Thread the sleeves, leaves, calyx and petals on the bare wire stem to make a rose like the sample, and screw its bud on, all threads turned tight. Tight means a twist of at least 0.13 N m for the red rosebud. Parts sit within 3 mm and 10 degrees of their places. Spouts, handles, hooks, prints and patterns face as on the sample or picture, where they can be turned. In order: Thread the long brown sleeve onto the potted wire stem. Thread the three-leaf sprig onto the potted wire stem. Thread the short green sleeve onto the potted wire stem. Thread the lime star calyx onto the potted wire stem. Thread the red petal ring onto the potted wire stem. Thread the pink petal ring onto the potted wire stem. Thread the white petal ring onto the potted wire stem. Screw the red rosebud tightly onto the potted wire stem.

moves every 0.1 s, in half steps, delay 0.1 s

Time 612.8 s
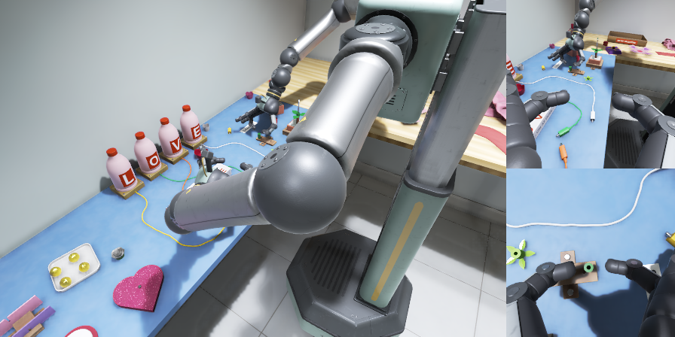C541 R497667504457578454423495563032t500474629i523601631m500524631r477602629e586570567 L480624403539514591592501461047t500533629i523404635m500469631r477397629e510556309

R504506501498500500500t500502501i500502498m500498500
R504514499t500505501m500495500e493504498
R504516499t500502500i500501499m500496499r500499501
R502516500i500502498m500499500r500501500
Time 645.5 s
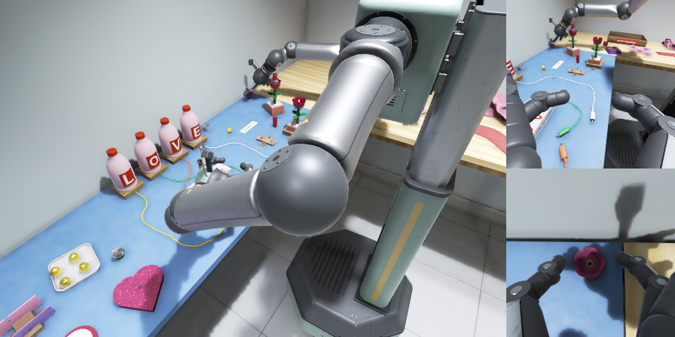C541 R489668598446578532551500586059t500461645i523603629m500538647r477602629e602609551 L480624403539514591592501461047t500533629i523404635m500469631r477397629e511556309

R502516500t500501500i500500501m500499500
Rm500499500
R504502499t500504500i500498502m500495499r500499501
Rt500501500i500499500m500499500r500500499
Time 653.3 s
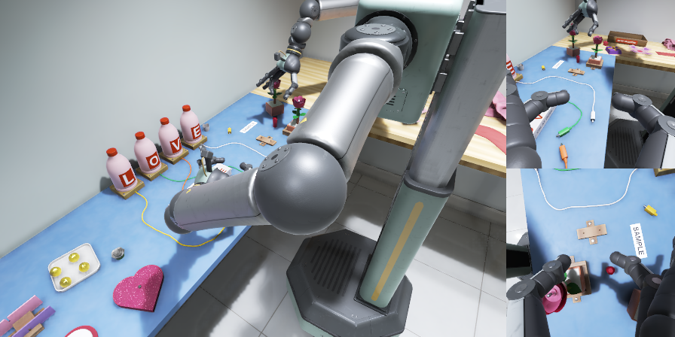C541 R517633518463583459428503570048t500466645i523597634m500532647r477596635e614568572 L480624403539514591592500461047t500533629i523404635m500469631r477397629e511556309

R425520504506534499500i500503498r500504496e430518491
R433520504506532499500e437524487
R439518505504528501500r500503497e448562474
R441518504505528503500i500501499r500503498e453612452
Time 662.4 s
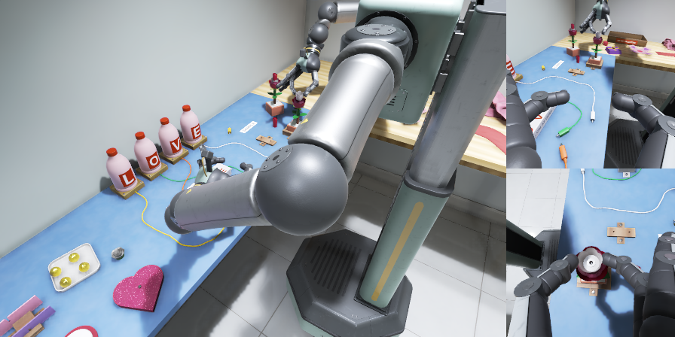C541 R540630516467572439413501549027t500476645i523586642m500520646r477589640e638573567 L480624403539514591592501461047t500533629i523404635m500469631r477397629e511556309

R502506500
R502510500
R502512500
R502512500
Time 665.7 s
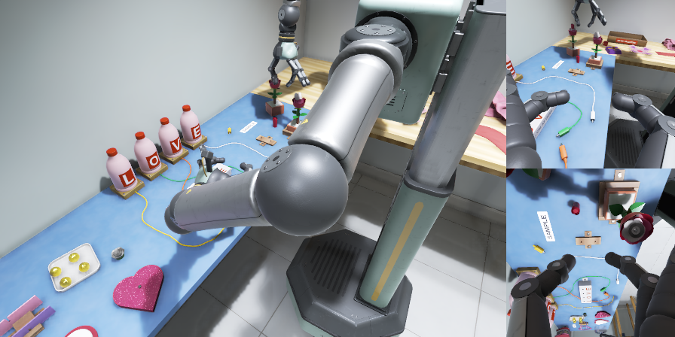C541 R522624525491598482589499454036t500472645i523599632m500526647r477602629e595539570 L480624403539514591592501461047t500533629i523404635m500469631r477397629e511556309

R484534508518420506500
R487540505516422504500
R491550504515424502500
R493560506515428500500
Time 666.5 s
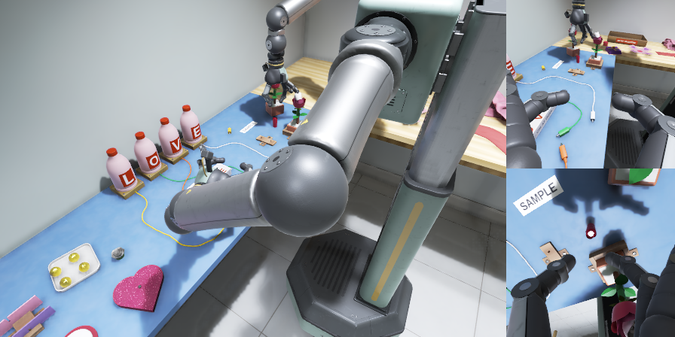C541 R516648528500600499583500556036t500472645i523599632m500526647r477602629e574543564 L480624403539514591592501461047t500533629i523404635m500469631r477397629e511556308

R503568503500496502500
R502548501
R504526499
hold
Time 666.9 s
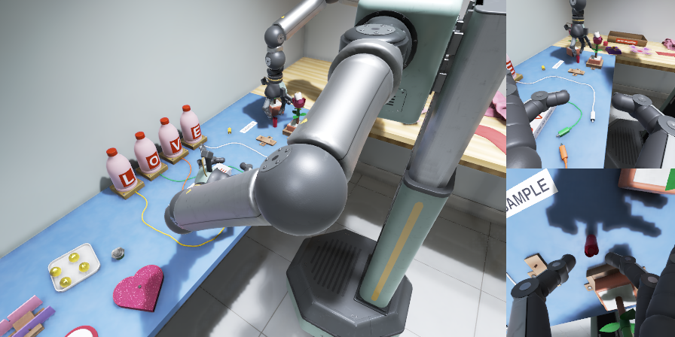C541 R516661528500600499581500559036t500472645i523599632m500526647r477602629e571552562 L480624403539514591592501461047t500533629i523404635m500469631r477397629e511556309

R502498500500500500500
R502498501
R502500501
R503506503
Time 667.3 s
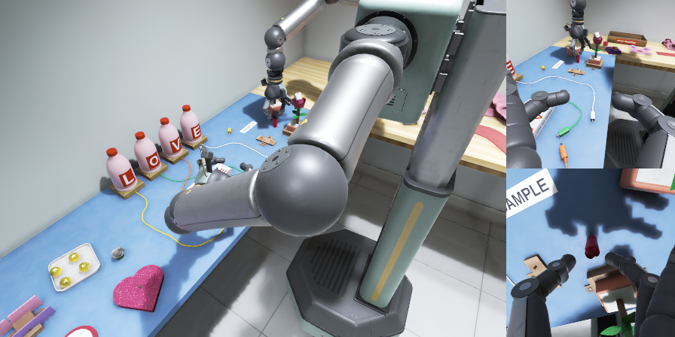C541 R516662528500600500581500559036t500472645i523599632m500526647r477602629e571552562 L480624403539514591592501461047t500533629i523404635m500469631r477397629e511556309

R501510506502500501500
R501516504
R502520501
R502520501
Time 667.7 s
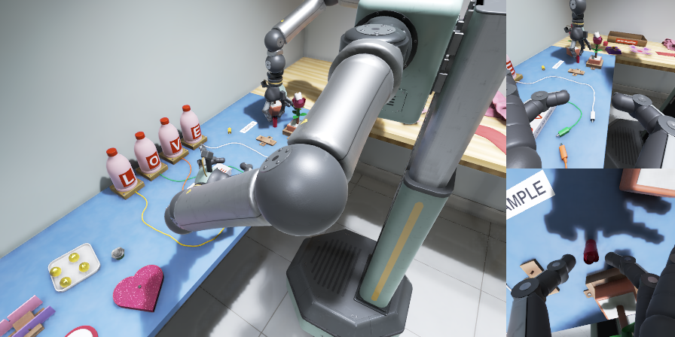C541 R516665529500600501581500559036t500472645i523599632m500526647r477602629e570554562 L480624403539514591592501461047t500533629i523404635m500469631r477397629e511556309

R500516502
R502508500
hold
hold
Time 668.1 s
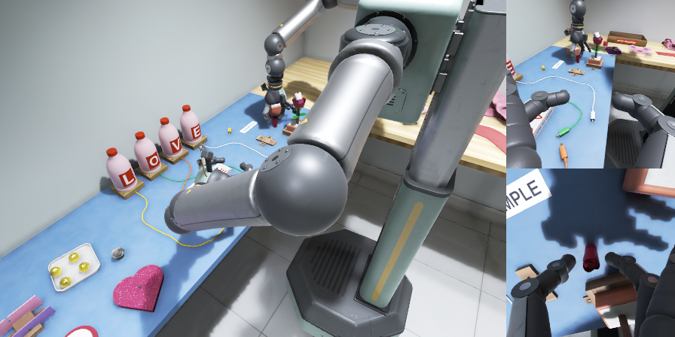C541 R516668529500600501581500559036t500472645i523599632m500526647r477602629e570556562 L480624403539514591592501461047t500533629i523404635m500469631r477397629e511556309

R502498501
R502496501t500499500m500502500
R502482501t500496500m500504500
R502460500m500504500
R504432499
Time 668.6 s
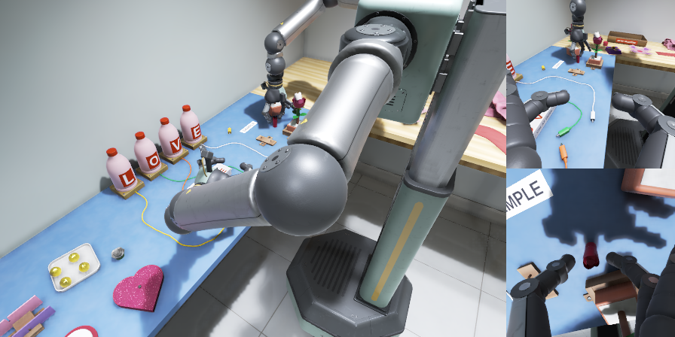C541 R516666529500600501581500559038t500471645i523599632m500527647r477602629e570555562 L480624403539514591592501461047t500533629i523404635m500469631r477397629e511556309

R506412500
R513400501498504499500
R521398501495510497500e529440509
R529400499493518498500e534428506
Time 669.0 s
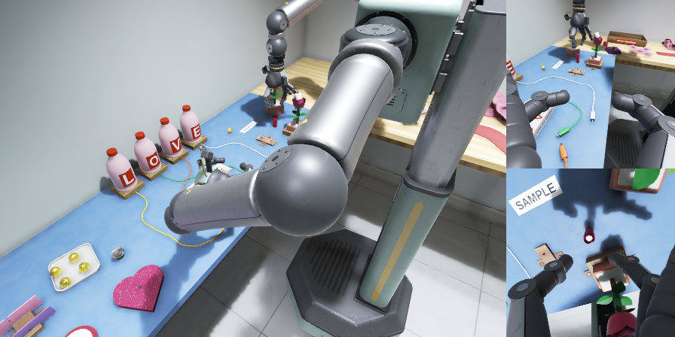C541 R518646529500600499582500557043t500468645i523599632m500530647r477602629e574546564 L480624403539514591592501461047t500533629i523404635m500469631r477397629e511556309

R540408496491526496500e545432507
R556422492490528494500e553442507
R567440487490528492500e558458510
R565474481492522494500
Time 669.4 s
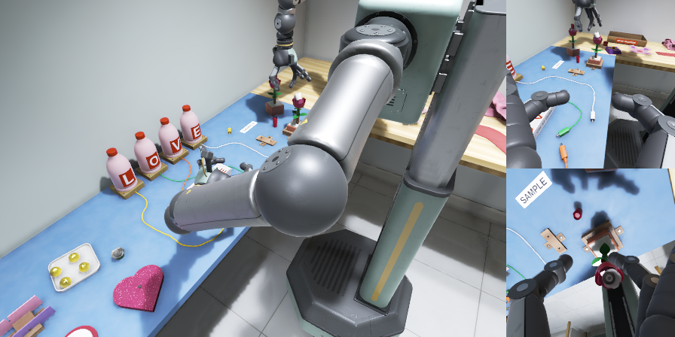C541 R527627527502600493592501540044t500468645i523599632m500530647r477602629e585531566 L480624403539514591592501461047t500533629i523404635m500469631r477397629e511556309

R552504477495516495500
R532518480495508497500
R516518483
hold
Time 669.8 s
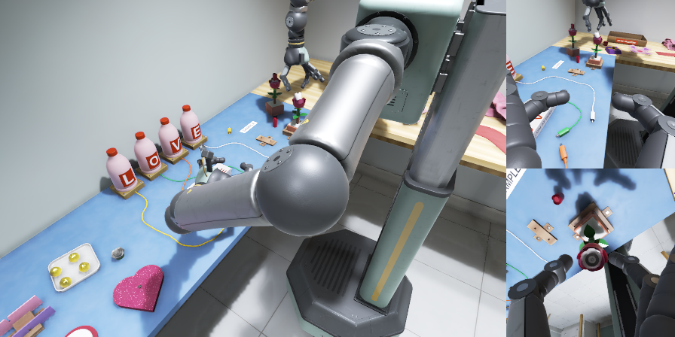C541 R536628523503599489595500531044t500468645i523599632m500530647r477602629e592531568 L480624403539514591592501461047t500533629i523404635m500469631r477397629e511556309

R503502497500500500500
hold
hold
R503508495t500502500m500498500
R504516491t500503499m500496499r500500501
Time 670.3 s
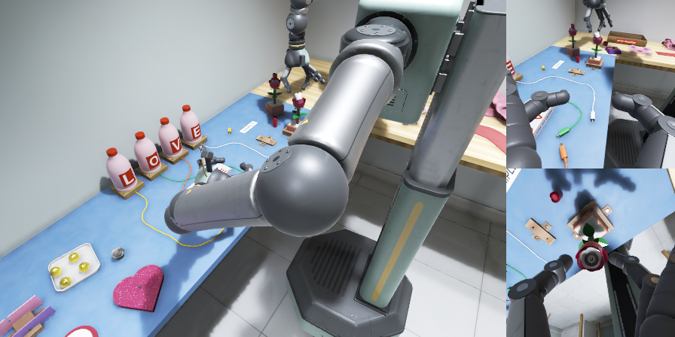C541 R537629522504599489595500531044t500468645i523599632m500530647r477602629e592532568 L480624403539514591592501461047t500533629i523404635m500469631r477397629e511556309

R506516490t500506498i500499500m500491498r500497503
R504512493t500501500i500503497m500499500r500500501
R505508495i500503498
R504504499t500499501i500503498
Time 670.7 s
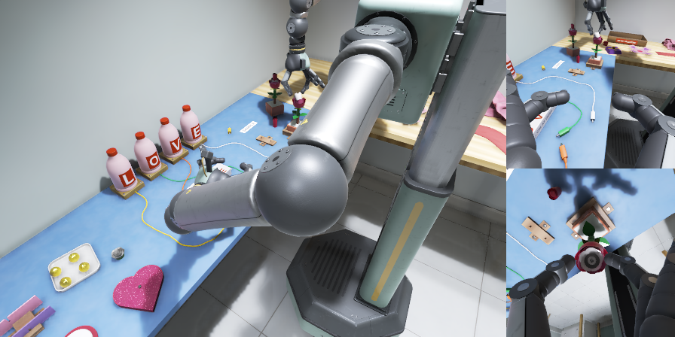C541 R537632520504599489595500531034t500472644i523597634m500524645r477601630e590533568 L480624403539514591592501461047t500533629i523404635m500469631r477397629e511556309

Ri500504496r500501499
Ri500503497
Ri500504496
Ri500503498
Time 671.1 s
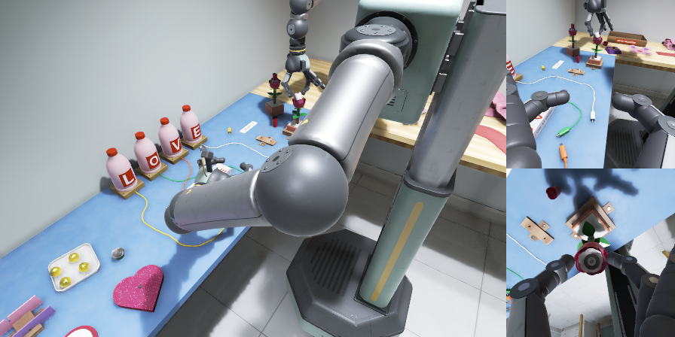C541 R537633520504599489595500531038t500471645i523599633m500527646r477602629e590534568 L480624403539514591592501461047t500533629i523404635m500469631r477397629e511556309

Rt500502500i500504497m500499500
Rt500505500m500495500
Rt500509500m500492500
Rt500505500m500495500
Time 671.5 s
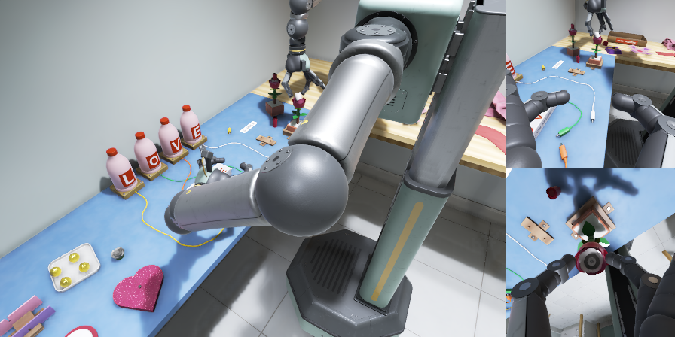C541 R537633520504599489595500531034t500473645i523601630m500525646r477603629e590534568 L480624403539514591592501461047t500533629i523404635m500469631r477397629e511556309

Rt500505500m500495500
Rt500501499m500498499
Rt500504499i500499500m500494498r500496503
Ri500497502r500494505
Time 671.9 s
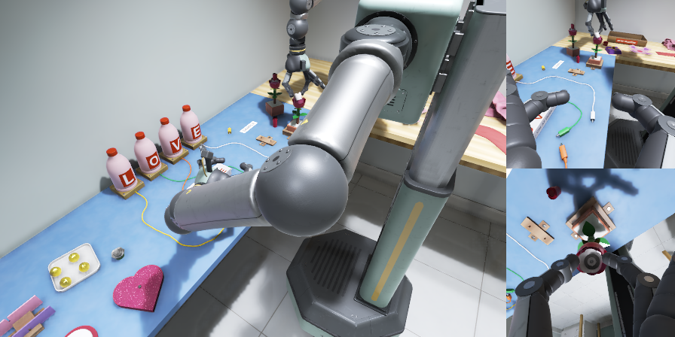C541 R537632520504599489595500531027t500477645i523601631m500521647r477603629e590534568 L480624403539514591592501461047t500533629i523404635m500469631r477397629e511556309

Rt500505499i500496503m500494499r500494505
R504496499507502502500i500498502r500494505
R504492499514504505500m500495499r500494505
R505490497522506507500t500504499i500501499m500496499r500493505
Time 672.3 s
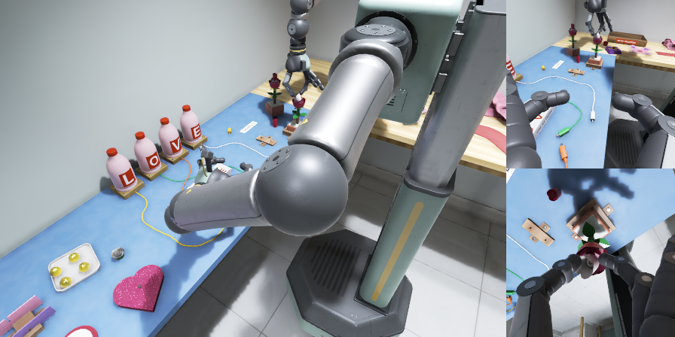C541 R537632520503600492595500530019t500480644i523593637m500516646r477596635e590533568 L480624403539514591592501461047t500533629i523404635m500469631r477397629e511556309

R504490493531506509500t500504499i500500499m500495499
R506492490535506508500t500499501i500509493m500502501r500510492e429454462
R504494493522506505500t500501500i500509493m500498500r500510493e449460468
Rt500498501i500512490m500504502r500511492
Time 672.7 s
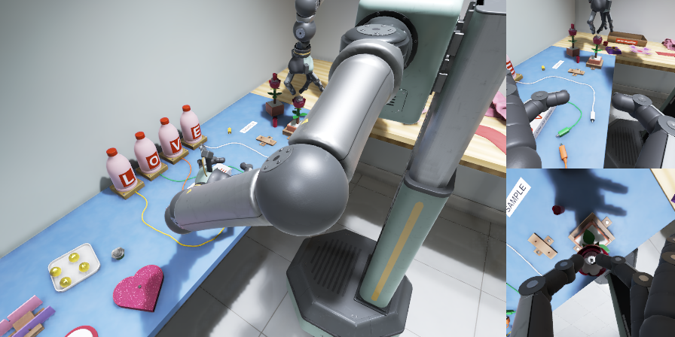C541 R538630519497599513597499526014t500482644i523594636m500514645r477596635e580527563 L480624403539514591592501461047t500533629i523404635m500469631r477397629e511556309

Ri500507494
R505500503i500503497
R497496505t500495500m500505500
R487490507500498500500t500492500m500508500
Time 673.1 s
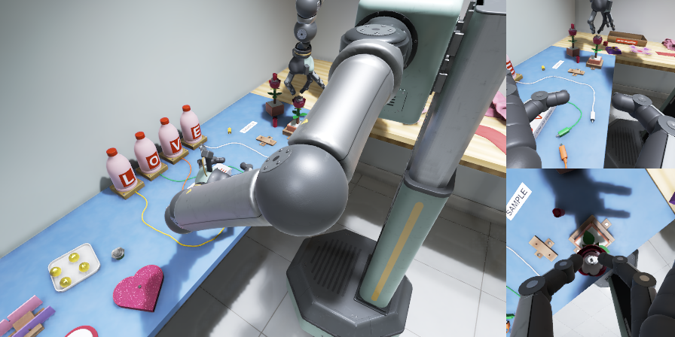C541 R538630519497599514597499524018t500481645i523602629m500517647r477602630e578525561 L480624403539514591592501461047t500533629i523404635m500469631r477397629e511556309

R473494515498494500500
R456506523496490499500
R449526527495486497500
R445548528493480496500
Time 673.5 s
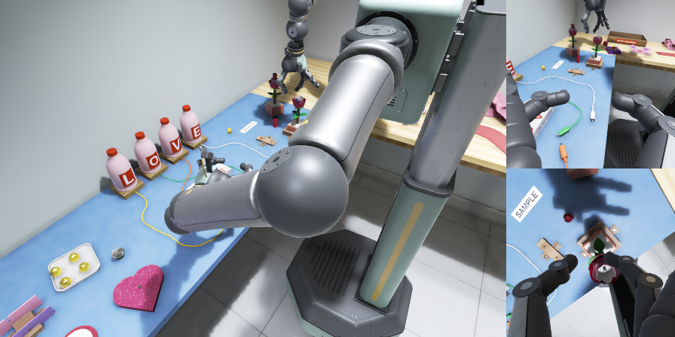C541 R530630523497599512595499530032t500474645i523603629m500524647r477602630e578526562 L480624403539514591592501461047t500533629i523404635m500469631r477397629e511556309

R449566525491474496500
R454580524489472497500e475548500
R466586519489474499500e474548496
R477590514492476500500e474552494
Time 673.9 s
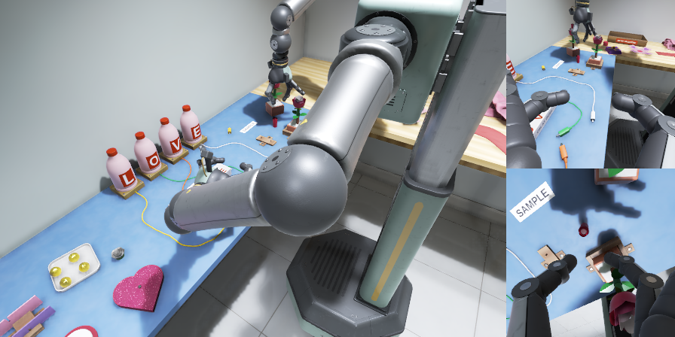C541 R519646528500600505588498547033t500474645i523603629m500524647r477602630e572535561 L480624403539514591592501461047t500533629i523404635m500469631r477397629e511556309

R490576509494482500500
R497554505494488501500
R500530500e501530504
Re503518503
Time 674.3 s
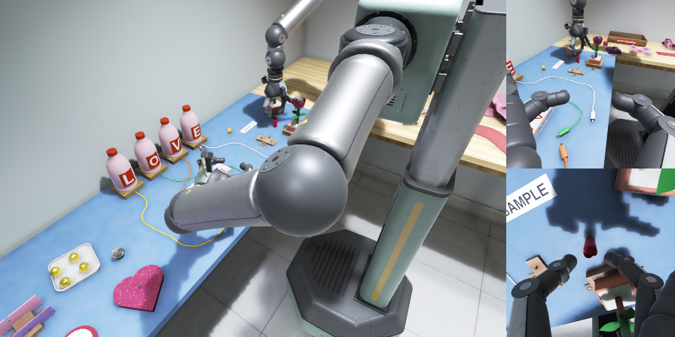C541 R516661530500600500582500558033t500474645i523603629m500524647r477602630e568544561 L480624403539514591592501461047t500533629i523404635m500469631r477397629e511556308

R502500500500500500500
hold
hold
R502502501
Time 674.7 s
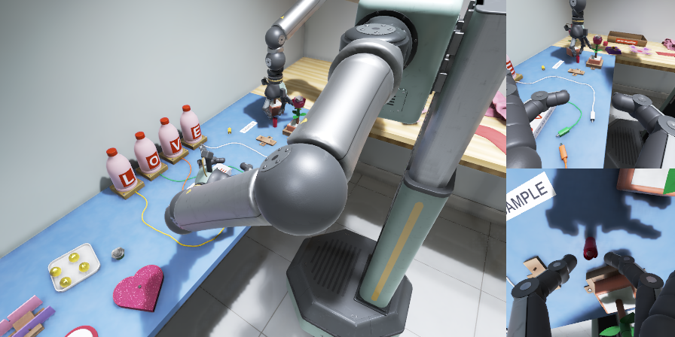C541 R516661529500600500582500558033t500474645i523603629m500524647r477602630e568546561 L480624403539514591592501461047t500533629i523404635m500469631r477397629e511556309

R502510501
R502518500500498500500
R502522500
R502520500
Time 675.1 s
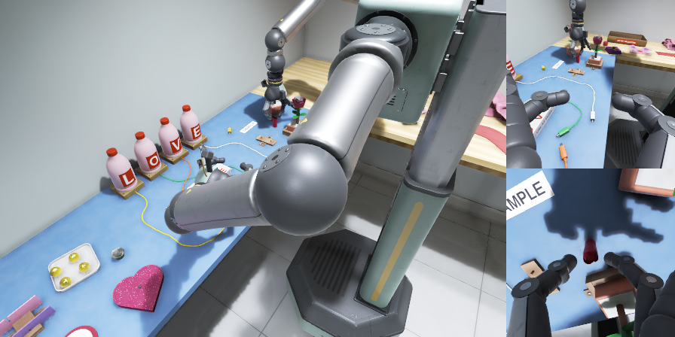C541 R516664529500600500581500558033t500474645i523603629m500524647r477602630e568548561 L480624403539514591592501461047t500533629i523404635m500469631r477397629e511556309

R502516501
R502510501
hold
hold
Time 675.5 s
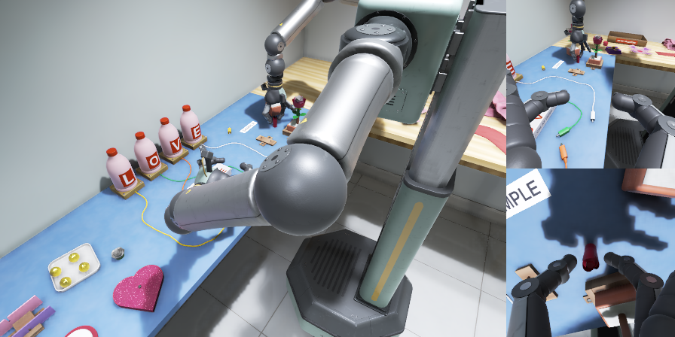C541 R516668529500600500581500558033t500474645i523603629m500524647r477602630e567550560 L480624403539514591592501461047t500533629i523404635m500469631r477397629e511556309

Rm500499500
Rt500503500m500496500
Rt500504500m500495500
Rt500504500m500495500
Rt500504500m500495500
Rt500504500m500495500
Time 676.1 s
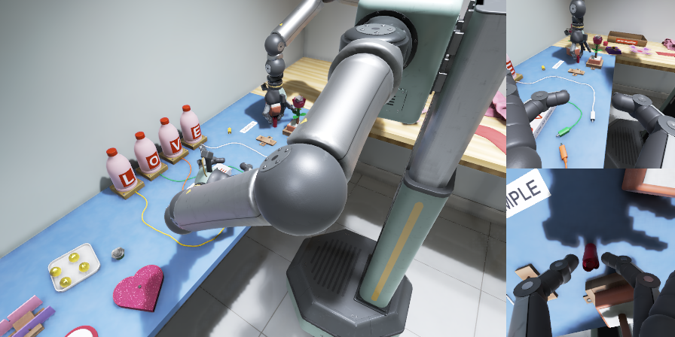C541 R516668529500600500581500558026t500477645i523603629m500520647r477602630e567550560 L480624403539514591592501461047t500533629i523404635m500469631r477397629e511556309

Rt500504500m500495500
Rt500504500m500495500
Rt500504501m500495500
Rt500501500m500498499
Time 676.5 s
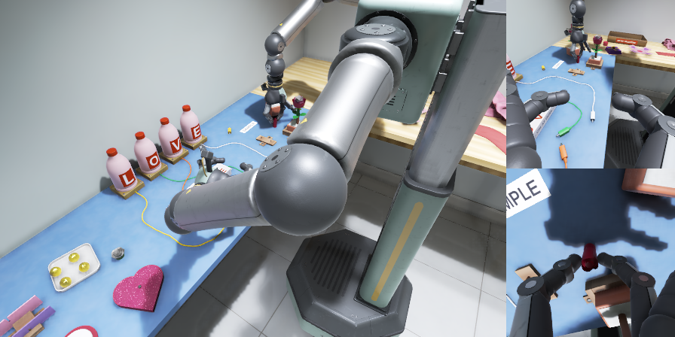C541 R516667529500600500581500558017t500481645i523603629m500515647r477602630e567550560 L480624403539514591592501461047t500533629i523404635m500469631r477397629e511556309

Rt500506498i500497503m500489495r500499501
Rt500512495i500494505m500480491r500496503
Rt500515493m500476488r500493506
R502490500i500494505m500478489r500493506
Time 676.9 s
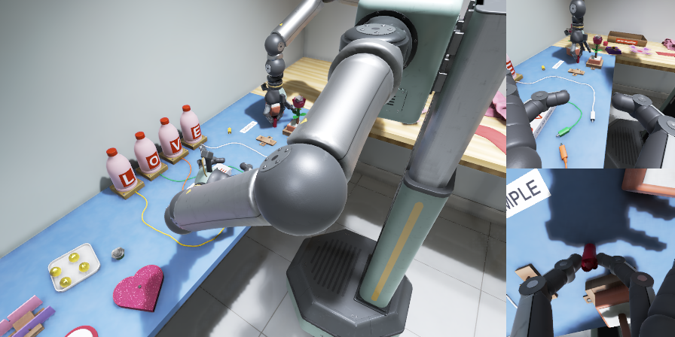C541 R516667529500600500581500558014t500482645i523599632m500513646r477599632e567550560 L480624403539514591592501461047t500533629i523404635m500469631r477397629e511556309

R504474499502500501500t500515494i500494505m500477489r500494505
R510452498i500493505r500494505
R517432494i500493505
R525418492500496500500
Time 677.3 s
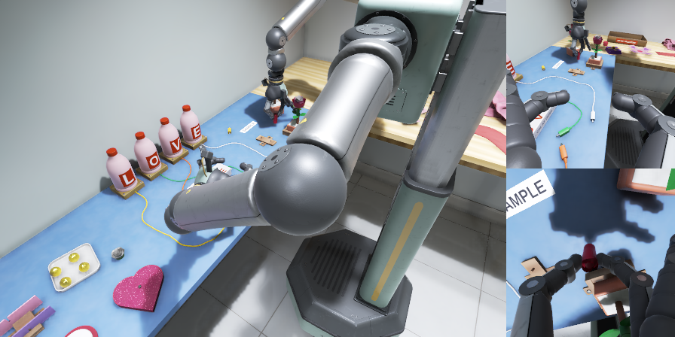C541 R517660529499600501581500558013t500482644i523592638m500513646r477592638e568547561 L480624403539514591592501461047t500533629i523404635m500469631r477397629e511556309

R530412488500488500500i500494504r500497502
R532416488500470498500
R528420489500448498500e527442501
R523426492500428500500e524442496
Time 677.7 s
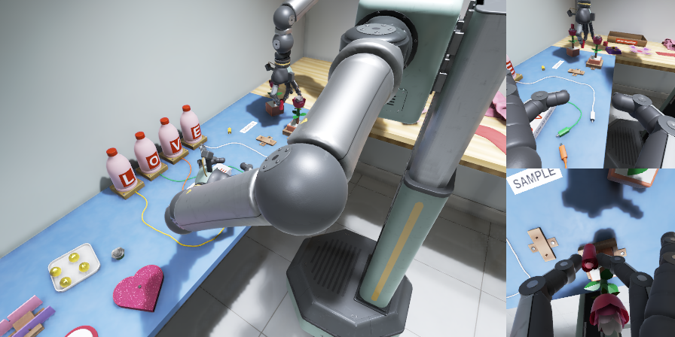C541 R522644526499600501574500567013t500482644i523587641m500513646r477589640e575536563 L480624403539514591592501461047t500533629i523404635m500469631r477397629e511556309

R521432493500414500500e523448494
R518440491500410498500e519456495
R519448493500408498500e517462494
R518460491500406500500e515466494
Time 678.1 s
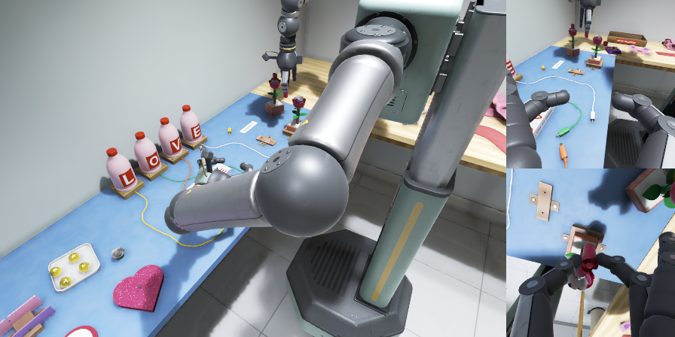C541 R527628524499600501515499599013t500482644i523585643m500513646r477588641e581525563 L480624403539514591592501461047t500533629i523404635m500469631r477397629e511556308

R522474488500406500500e513474495
R529486484500410498500
R534498481500414498500
R531504484500432500500
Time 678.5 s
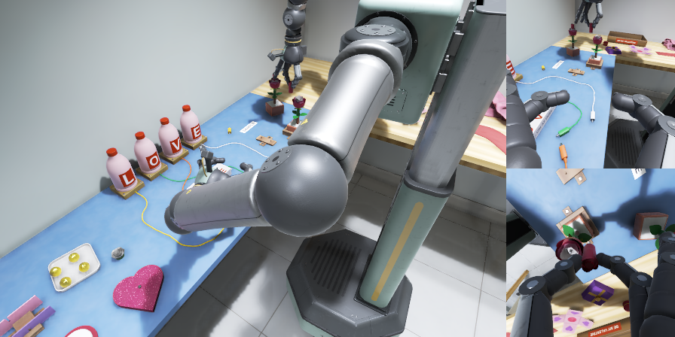C541 R532623521500600501449499586013t500482644i523585643m500513646r477588641e585519562 L480624403539514591592501461047t500533629i523404635m500469631r477397629e511556309

R522506488500456500500e498484492
R514506490500472500500e487442466
R511506485500476500500e469386419
R512502491500484500500e469380403
